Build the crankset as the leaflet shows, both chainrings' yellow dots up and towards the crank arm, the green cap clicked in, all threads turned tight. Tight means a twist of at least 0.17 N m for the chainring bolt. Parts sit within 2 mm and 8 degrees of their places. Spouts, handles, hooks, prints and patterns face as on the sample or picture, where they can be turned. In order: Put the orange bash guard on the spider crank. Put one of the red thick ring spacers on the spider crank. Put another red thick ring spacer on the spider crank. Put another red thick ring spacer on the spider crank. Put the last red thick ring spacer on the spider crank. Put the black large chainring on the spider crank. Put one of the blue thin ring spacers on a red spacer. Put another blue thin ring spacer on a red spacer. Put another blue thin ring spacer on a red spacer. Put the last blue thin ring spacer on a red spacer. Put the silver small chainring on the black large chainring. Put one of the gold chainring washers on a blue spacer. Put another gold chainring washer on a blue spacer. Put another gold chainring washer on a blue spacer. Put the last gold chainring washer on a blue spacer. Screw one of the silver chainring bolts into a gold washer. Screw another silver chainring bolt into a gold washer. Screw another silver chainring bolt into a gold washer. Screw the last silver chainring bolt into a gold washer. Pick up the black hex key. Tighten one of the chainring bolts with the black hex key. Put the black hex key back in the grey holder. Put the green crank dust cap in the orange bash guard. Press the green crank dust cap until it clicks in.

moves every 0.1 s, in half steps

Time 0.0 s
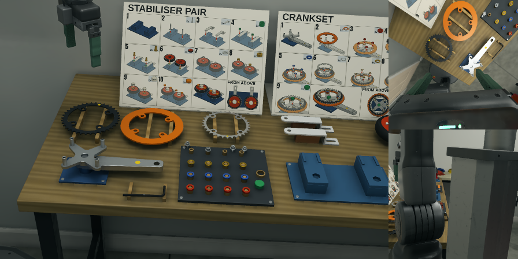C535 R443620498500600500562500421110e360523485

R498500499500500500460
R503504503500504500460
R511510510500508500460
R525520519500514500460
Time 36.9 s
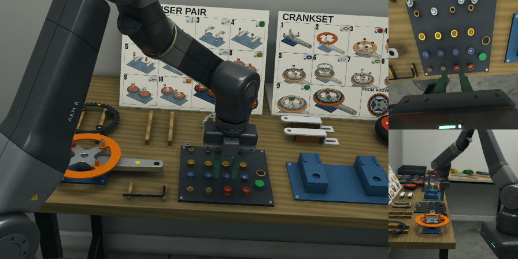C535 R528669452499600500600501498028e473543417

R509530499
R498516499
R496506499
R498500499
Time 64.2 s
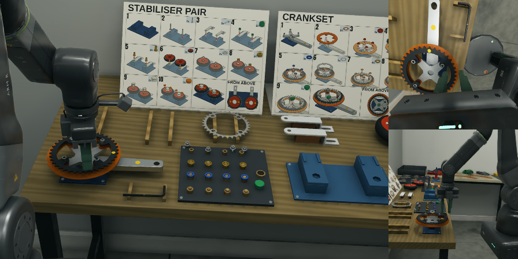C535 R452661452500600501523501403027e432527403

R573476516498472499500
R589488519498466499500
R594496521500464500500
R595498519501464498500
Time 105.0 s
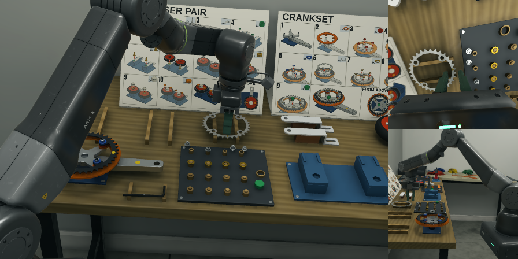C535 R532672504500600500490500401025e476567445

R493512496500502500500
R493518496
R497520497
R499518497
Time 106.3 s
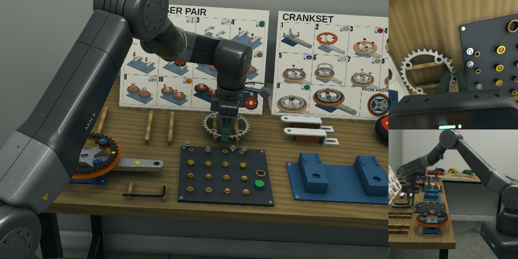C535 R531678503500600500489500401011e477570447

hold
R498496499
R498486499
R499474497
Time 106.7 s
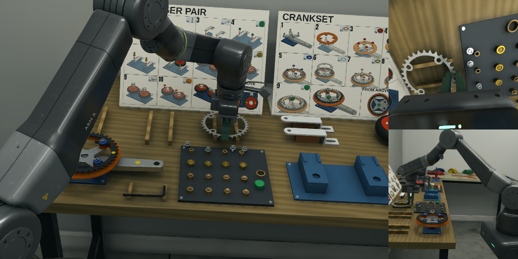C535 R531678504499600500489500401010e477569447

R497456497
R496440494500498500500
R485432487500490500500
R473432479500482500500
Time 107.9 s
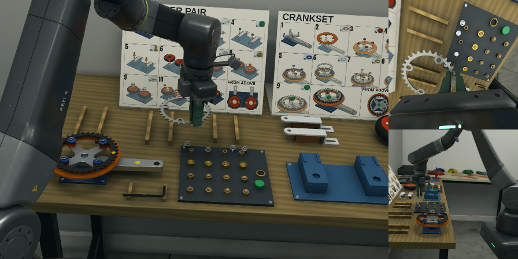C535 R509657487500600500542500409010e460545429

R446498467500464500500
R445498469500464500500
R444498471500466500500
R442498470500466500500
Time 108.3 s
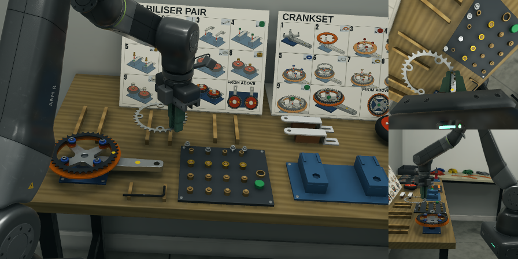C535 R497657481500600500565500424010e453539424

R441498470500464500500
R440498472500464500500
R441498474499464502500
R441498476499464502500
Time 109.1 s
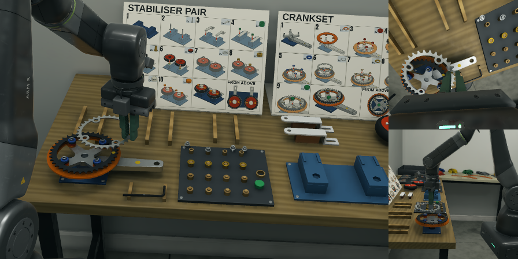C535 R470657470500600500595500470010e440532413

R447504482500472500500
R461506485499478502500
R476510490499488502500
R487512496500494500500
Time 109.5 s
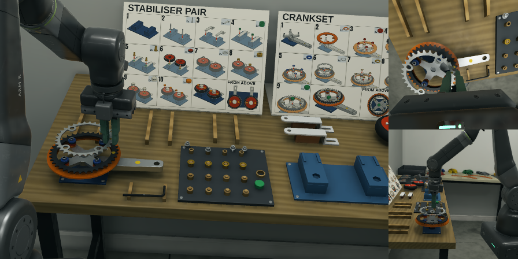C535 R462658467500600500599500486010e436531411

R494510498
R499504497
hold
hold
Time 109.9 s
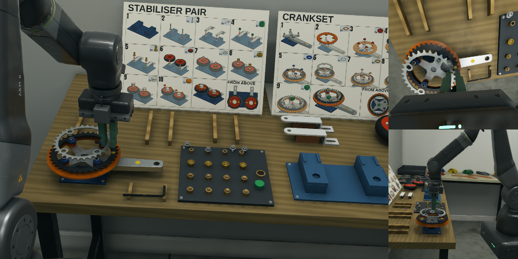C535 R460660467500600500599500488010e436531412

hold
hold
hold
R500500500
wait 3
R499508497500502500500
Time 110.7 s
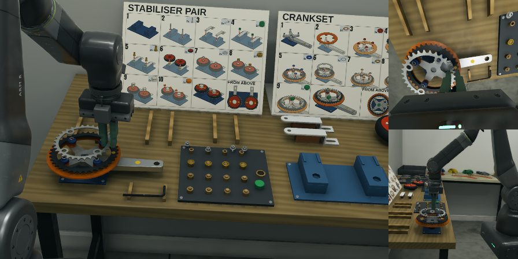C535 R461661467500600500599500488010e436531413

R499516496500506500500
R499516497500506500500
R499514497500504500500
R499512497
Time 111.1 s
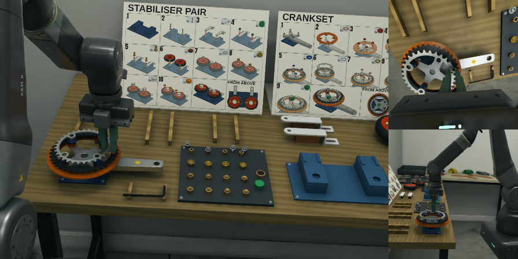C535 R460664467500600500599500484010e436532415

R499508497
R499508497
R501508498
hold
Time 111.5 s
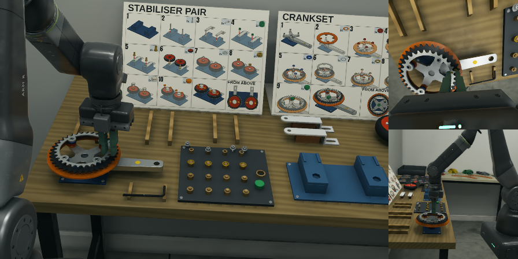C535 R460666467500600499599500484010e436533417

hold
R500500500500500500512
hold
hold
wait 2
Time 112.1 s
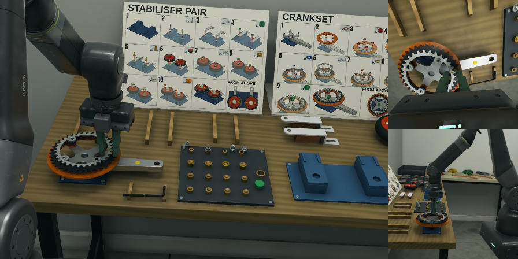C535 R460666467500600499599500484022e437533417

hold
R499496497
R501486498
R509474499
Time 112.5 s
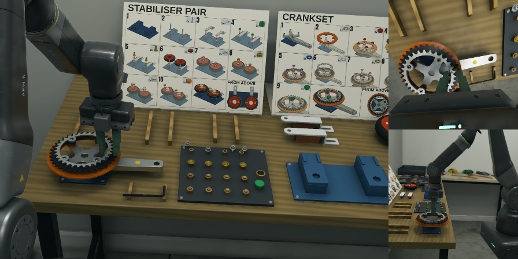C535 R461665467500600499599500484022e436533416

R534468505500498500500
R564468511500494500504
R589478517500492500500
R601490519500492500500
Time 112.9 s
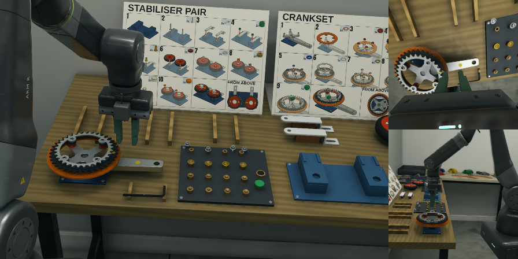C535 R471659469500600499599500487025e442533415

R608500519500490500500
R608506519501490498500
R599516518501492498500
R587528516501492498500
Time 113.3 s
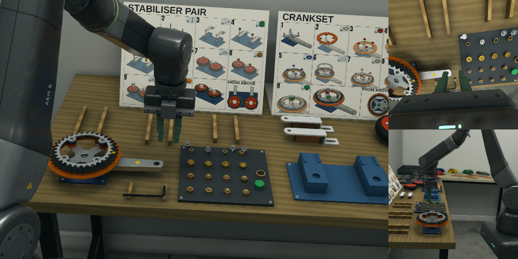C535 R497661474499600500600501495026e454539422

R566544511501494498500
R544554508501496498500
R522546503
R506530500
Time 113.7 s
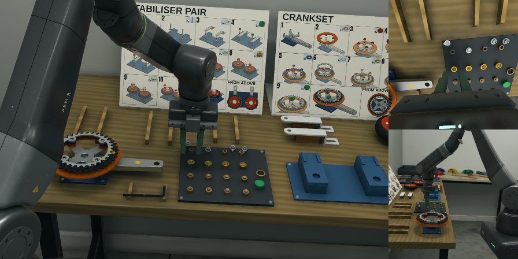C535 R508671476500600499600500498026e463546430

R499514497
hold
R498500499
hold
hold
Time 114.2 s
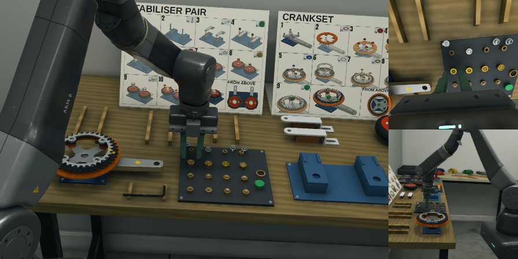C535 R508674476500600500600500498026e464547431

hold
hold
R497498497
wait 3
R499508497
R499516496
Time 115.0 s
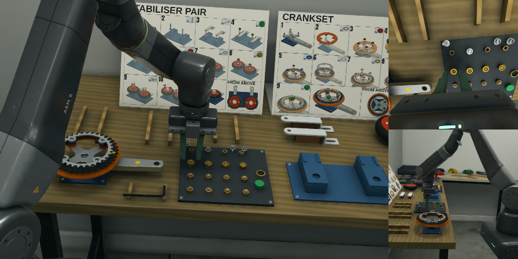C535 R508675476500600500600500498026e464548431

R499520496
R499518497
hold
hold
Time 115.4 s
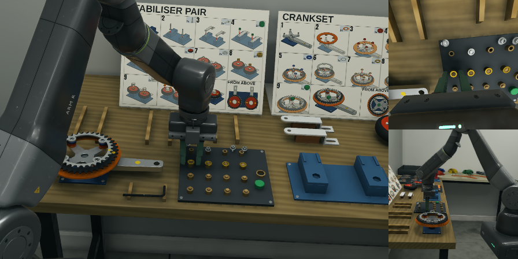C535 R508678476500600500600500498026e465549433

R498498499502500501487
hold
hold
hold
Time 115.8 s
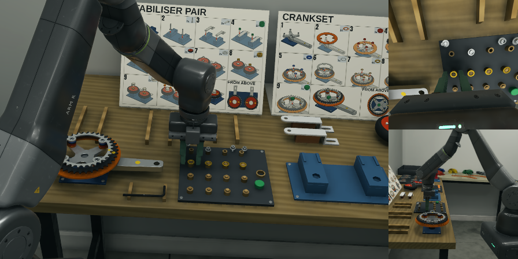C535 R508678476500600500600500498019e465549433

hold
hold
R499496497
R499486497
R495470496
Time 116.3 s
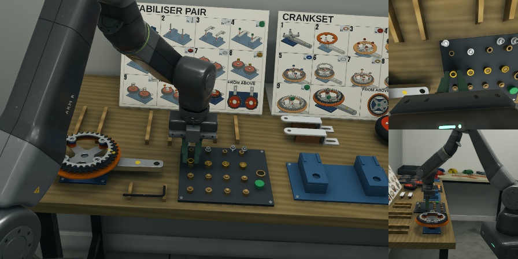C535 R508677476500600500600500498017e465549432

R482448498
R465432499
R437436500
R415450501
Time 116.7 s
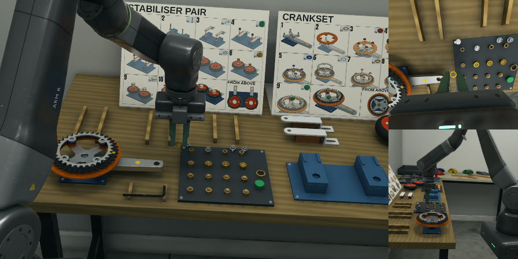C535 R500665476500600501600500498017e457541425

R400464503
R396478501
R394488501
R392494502
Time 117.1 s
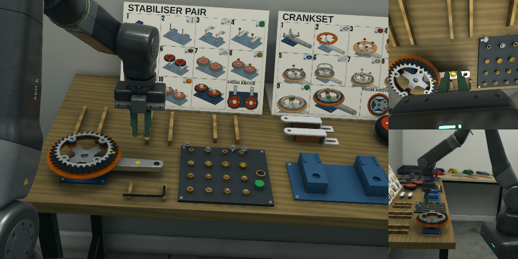C535 R475659477500600500600500498017e444535420

R392496502
R392498502
R392500500
R396500501
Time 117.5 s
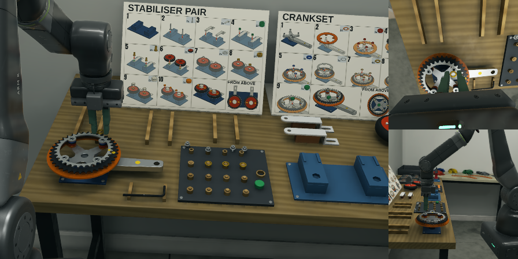C535 R451659477500600500600500498017e433533417

R407502501
R422504501
R449510500
R477512499
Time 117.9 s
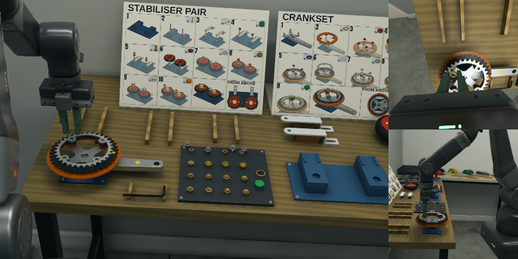C535 R437661478500600500600500498017e426533417

R494508498
R498502499
hold
hold
R501500498
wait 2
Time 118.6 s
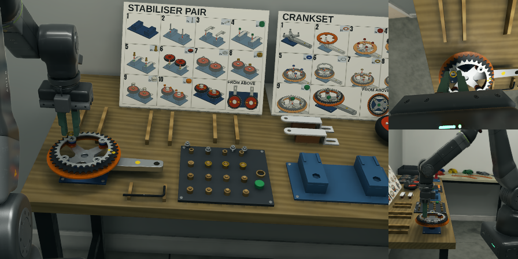C535 R436662478500600500600500498017e425533418

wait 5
R501506498
R501514498
R501516498
R501512498
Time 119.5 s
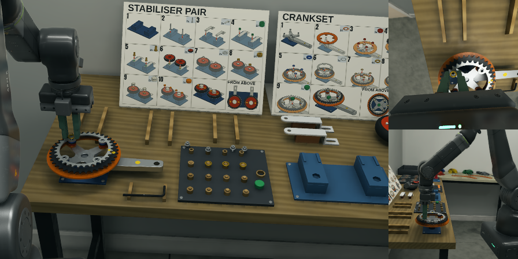C535 R436664478500600500600500498017e425534420

R501506498
hold
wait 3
R501500498500500500510
R501500498500500500507
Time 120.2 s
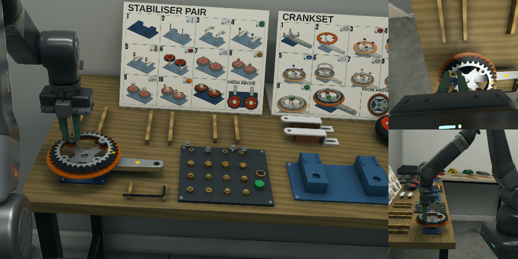C535 R436665478500600500600500498017e425535421

hold
hold
R501492498
R503480499
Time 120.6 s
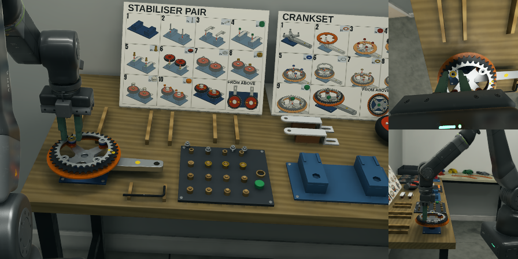C535 R436665478500600500600500498024e425534420

R520472498
R550472496
R578478494
R597488494
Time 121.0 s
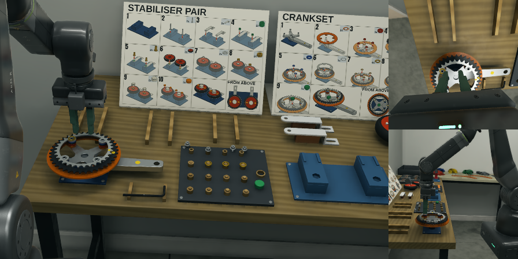C535 R446659478500600500600500498024e430533417

R604496497
R607498495
R607498495
R607500495
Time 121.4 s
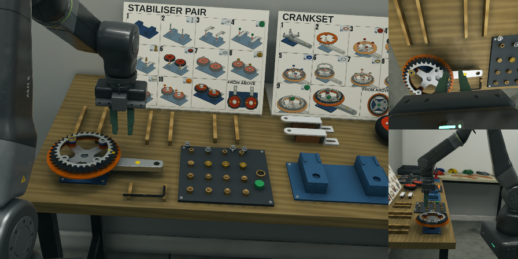C535 R470659477499600500600501498024e441534419

R607500495
R607500495
R605504495
R605508495
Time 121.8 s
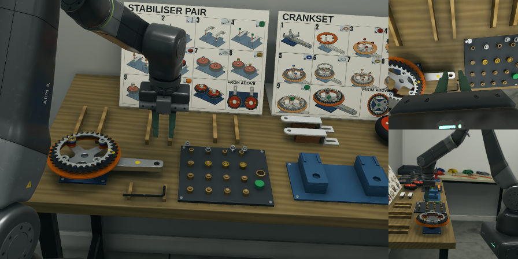C535 R491659476499600500600501498024e452538422

R599514495
R588522495
R573534497
R556546496
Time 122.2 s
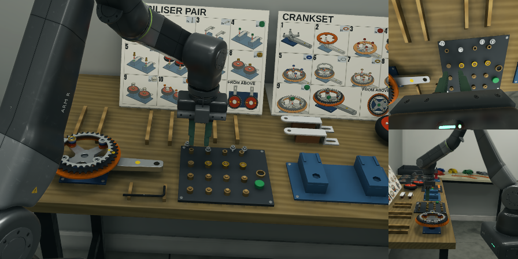C535 R514665476499600500600501498024e465545427

R535546497
R513536498
R503520499
R499508497
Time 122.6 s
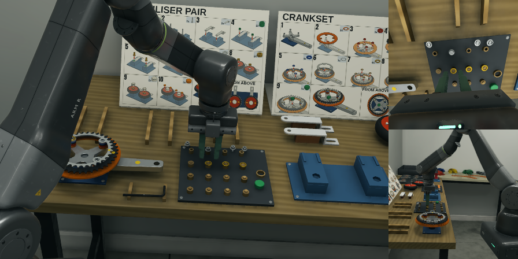C535 R519673476499600500600501498024e470550431

hold
hold
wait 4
R496498499
hold
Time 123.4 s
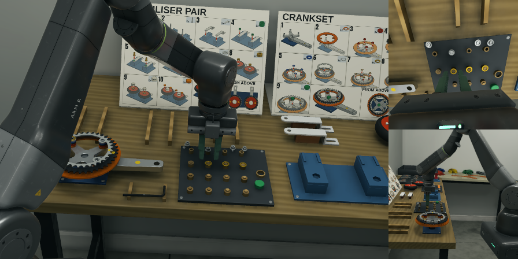C535 R519673476500600500600500498024e470550431

hold
hold
R499508497
R499518497
R499520497
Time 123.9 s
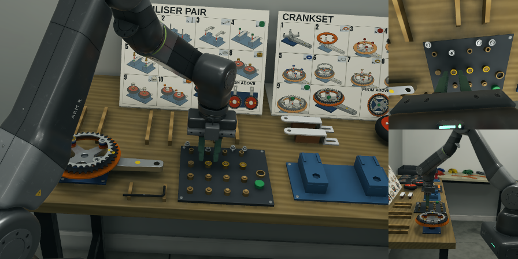C535 R519676476500600500600500498024e470551432

R497518497
R497510497
R499502497
hold
R499498497500500500489
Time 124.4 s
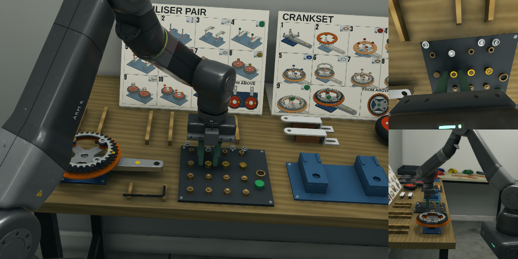C535 R519678475500600500600500498024e471552433

hold
hold
hold
hold
hold
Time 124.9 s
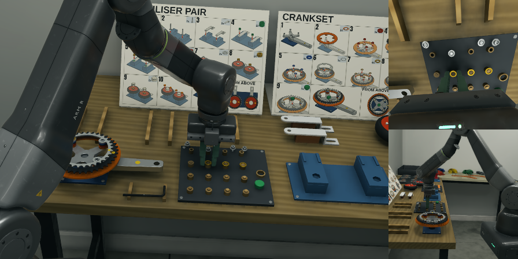C535 R519678475500600500600500498016e471552433

R498492499
R498480499
R491458497
R477438492
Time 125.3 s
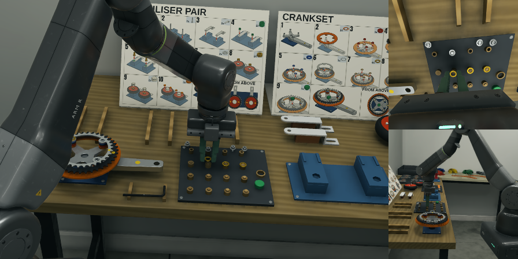C535 R518674475500600500600500498016e469550431

R453432489
R425440486
R405456481
R398472479
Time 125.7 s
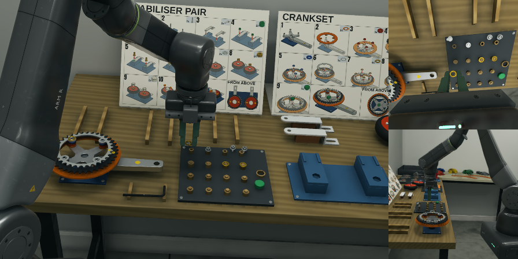C535 R503661473500600500600500498016e457539422

R396484478
R394492477
R393496479
R393496479
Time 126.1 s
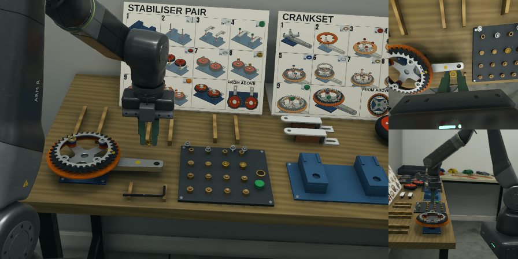C535 R483659469500600500600500498016e445533415

R394498477
R394500477
R393500479
R395498480
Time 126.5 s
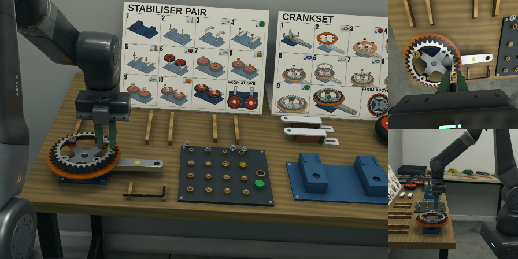C535 R457659464500600500600500498016e434529408

R401500480
R411504483
R434508489
R465512492
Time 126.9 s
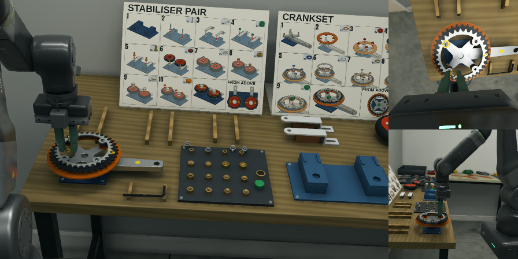C535 R438660460500600500600500498016e426528405

R488510498
R498506499
R498502499
hold
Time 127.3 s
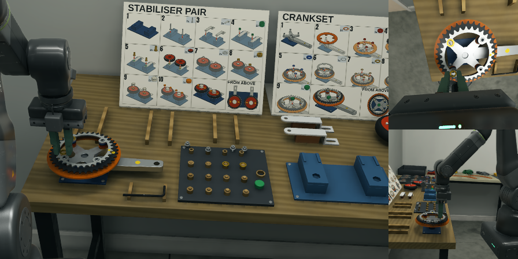C535 R436662460500600500600500498016e426528406

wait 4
R503500499
hold
hold
hold
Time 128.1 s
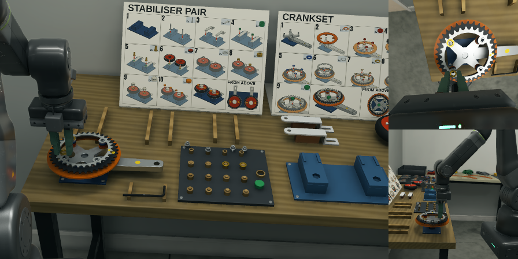C535 R436662460500600500600500498016e426528406

R501508498
R499514496
R499514496
R501512498
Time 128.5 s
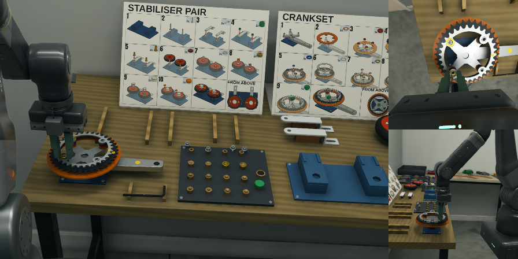C535 R436664459500600500600500498016e425529408

R501508498
hold
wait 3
R500500500500500500510
R500500500500500500508
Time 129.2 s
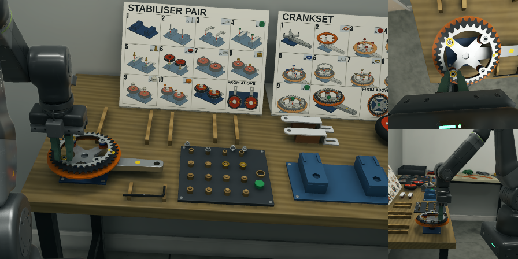C535 R436665459500600500600500498016e425530409

hold
hold
hold
R501500498
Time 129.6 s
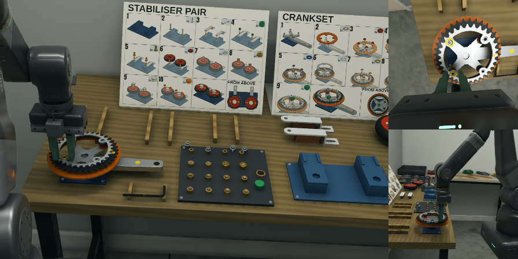C535 R436665459500600500600500498024e425530409

R503494499
R503482499
R520472503
R549470506
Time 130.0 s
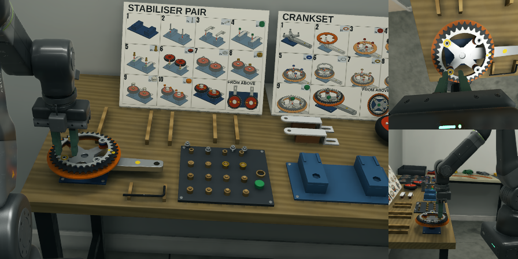C535 R439661460500600500600500498024e427528406

R577478511
R596488517
R604496518
R606500518
